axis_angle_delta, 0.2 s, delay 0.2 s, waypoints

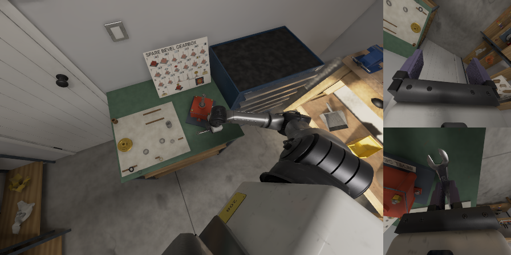R 314 -327 908, 2 2 -100, -89 47 -1, 13. L 486 395 1433, 0 0 -100, 0 100 0, 94. Base. Head -45 68. Camera 200 -40 1627, 26 -26 -93, -71 -71 0

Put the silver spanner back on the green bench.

right position: -3.7 -0.2 -5.4; rotation: 0.01 0.02 -1.00 0.4; gripper: 0.8
left position: 0.0 0.0 0.0; rotation: 0.99 0.10 0.04 0.1
base: 0.0 0.0 0.0
